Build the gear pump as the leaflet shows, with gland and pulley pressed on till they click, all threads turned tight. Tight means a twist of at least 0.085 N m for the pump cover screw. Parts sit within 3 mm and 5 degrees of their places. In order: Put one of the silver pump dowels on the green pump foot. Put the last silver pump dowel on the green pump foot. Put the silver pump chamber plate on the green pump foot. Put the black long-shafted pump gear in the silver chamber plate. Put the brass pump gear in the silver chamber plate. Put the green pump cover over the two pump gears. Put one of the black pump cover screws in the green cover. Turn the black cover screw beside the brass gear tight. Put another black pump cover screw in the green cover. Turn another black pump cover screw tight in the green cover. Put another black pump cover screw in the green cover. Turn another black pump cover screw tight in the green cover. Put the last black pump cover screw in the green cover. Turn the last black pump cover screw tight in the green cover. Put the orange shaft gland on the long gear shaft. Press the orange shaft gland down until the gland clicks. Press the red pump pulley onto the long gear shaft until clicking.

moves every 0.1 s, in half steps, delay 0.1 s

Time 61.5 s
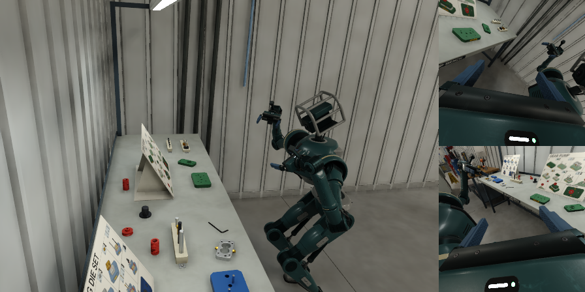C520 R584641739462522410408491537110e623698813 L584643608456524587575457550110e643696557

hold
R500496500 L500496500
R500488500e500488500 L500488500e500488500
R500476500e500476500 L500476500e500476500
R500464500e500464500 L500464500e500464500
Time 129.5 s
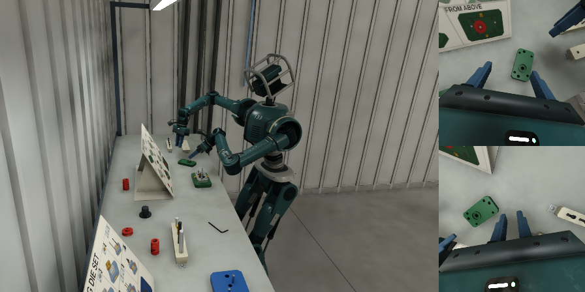C520 R445684739489599487427500569022e499618802 L473686705433570524534500594082e527660620

R450506600515482489500e501498501 L478540548500512500500
R449504599514482491500e496498496 L483528525500508500500
R454504590512484492500e493500493 L489514509
R460502580512486492500e488498489
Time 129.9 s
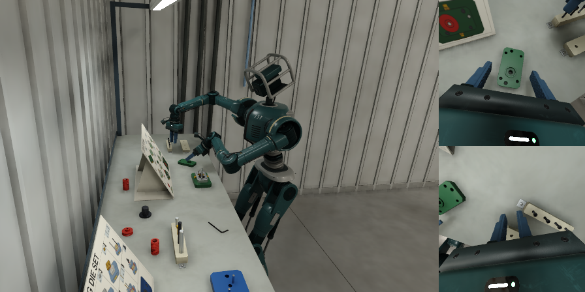C520 R435685759497600495419501559022e499618802 L469692712435570528540500592082e527661625

R472502558510488495500e490500491
R482500535507492498500e493500493
R492500517e497498497
hold
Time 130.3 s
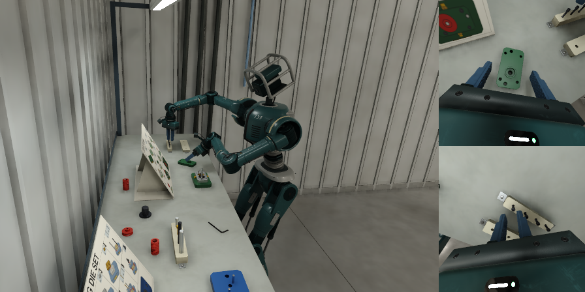C520 R431685767500600500416500554022e497618801 L469692712435570528540500592082e527661625

hold
hold
L494510500
L489522503
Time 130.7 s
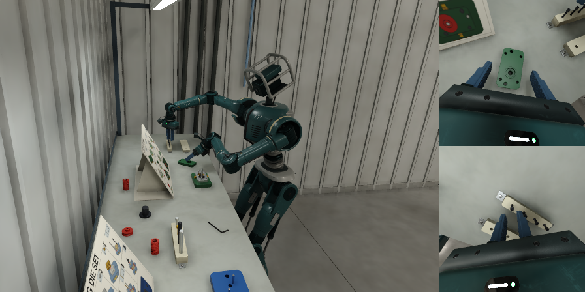C520 R431685768500600500416500554022e497617801 L469693712435570528540500592082e527662625

L482534508
L478538512
L481530510
L486516506
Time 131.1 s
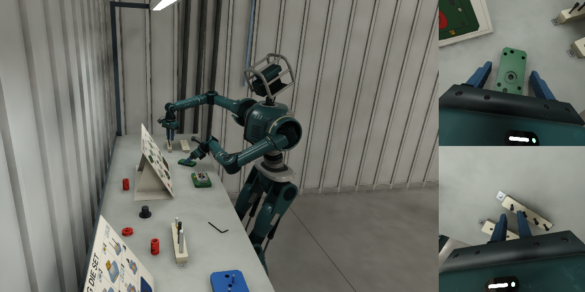C520 R431685768500600500416500554022e497617801 L465700714435570528540500592082e527664628

L493506502
hold
hold
L500500500500500500460
hold
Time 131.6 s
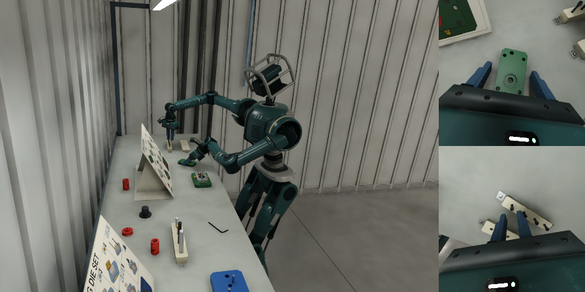C520 R431685768500600500416500554022e497617801 L464701714435570528540500592082e527664629

hold
hold
hold
hold
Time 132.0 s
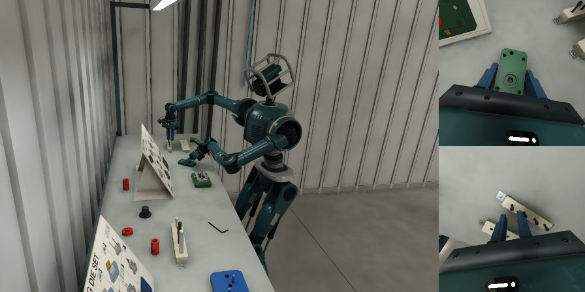C520 R431685768500600500416500554022e497617801 L464701715435570528540500592058e527664629

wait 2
L500490500
L500478497500502500500
L505456480501510501500
L512440460501520501500
L522434434501528501500
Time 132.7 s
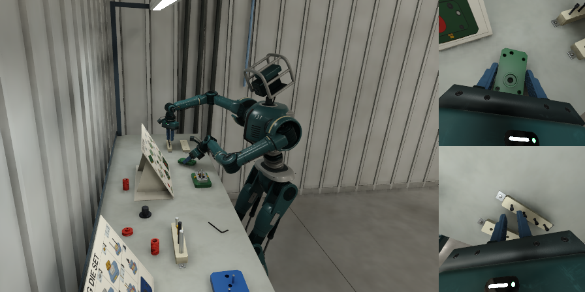C520 R431685768500600500416500554022e497617801 L465696712436570531544500590058e527660622

L528438415500532500500e516452383
R500500500 L530448404500534500500e532454378
L530452401501534501500e543452383
L533456401501534501500e555450388
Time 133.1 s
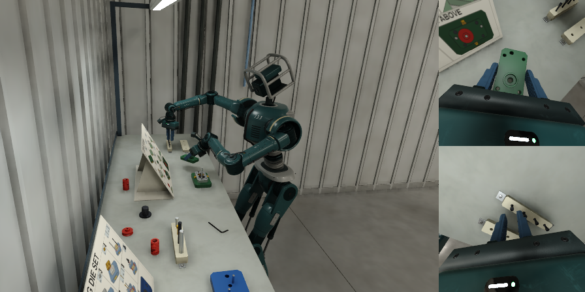C520 R431685768500600500416500554022e497618801 L471685694446571545563499577058e533651598

L534456399501534501500
L536460398501534501500
L534464396501532501500
L537470396500532500500
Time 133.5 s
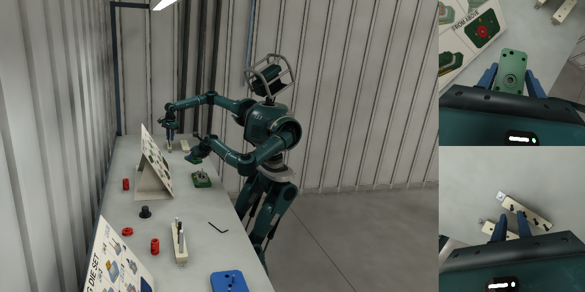C520 R431685768500600500416500554022e497618801 L478677673458570557580499560058e547643579

L538472395500534500500
L540476393501534501500
L540482393501532501500
L539490400501530501500
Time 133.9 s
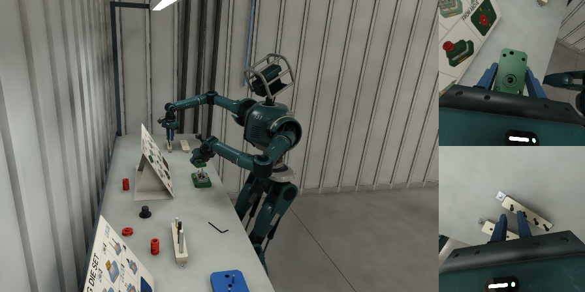C520 R431685768500600500416500554022e497618801 L486672651472570566592499539058e563640569

L534500412500526500500
L524512441500520500500
L512516468500514500500
L507512490
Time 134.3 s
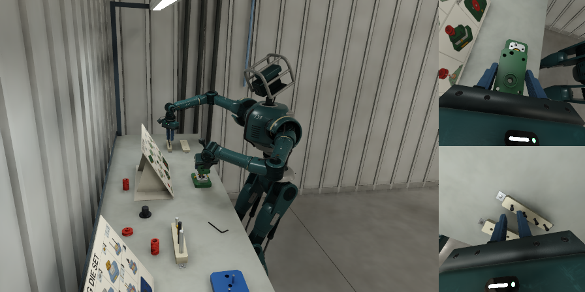C520 R431685767500600500416500554022e497618801 L492674636484570569597500523058e569641567

hold
hold
hold
L499496510501500501500
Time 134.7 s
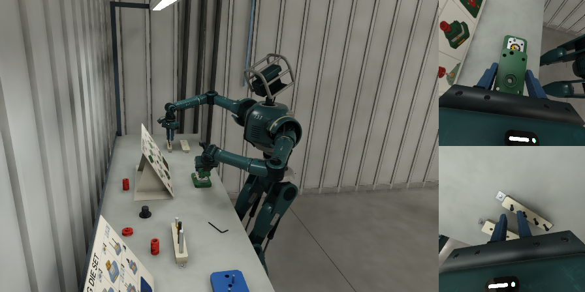C520 R431685768500600500416500554022e497618801 L492675635485571569598500522058e569641567

L496496523
L494498540
L493498550
L494498554500498500500
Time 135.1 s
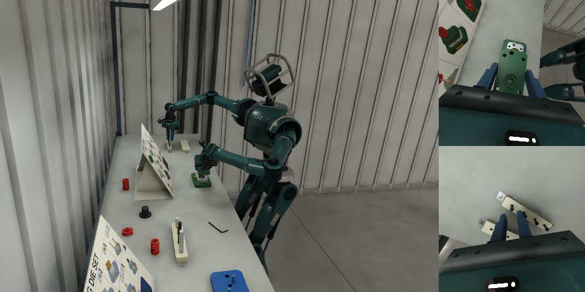C520 R431685768500600500416500554022e497618801 L491676642485570569598500522058e566642568

L493496556
L493496556501498501500e468498514
L493498553e467496516
L495504544
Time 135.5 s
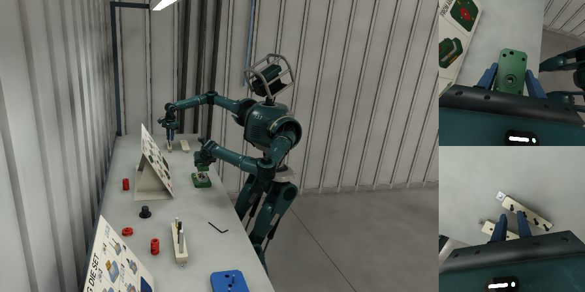C520 R431685768500600500416500554022e497618801 L490676654484570569597500523058e559642571

L496510534
L500516518
L500516506
L501518499
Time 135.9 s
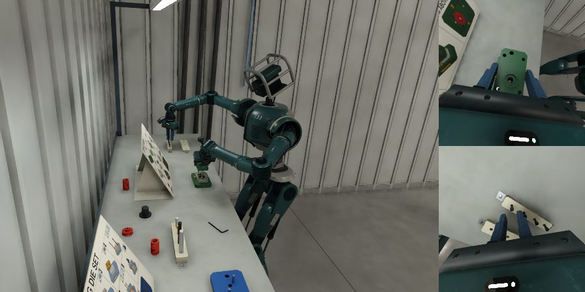C520 R431685768500600500416500554022e497618801 L489679659484570569597500523058e557644573

L501520499
L501522499
L500522500
L501522499
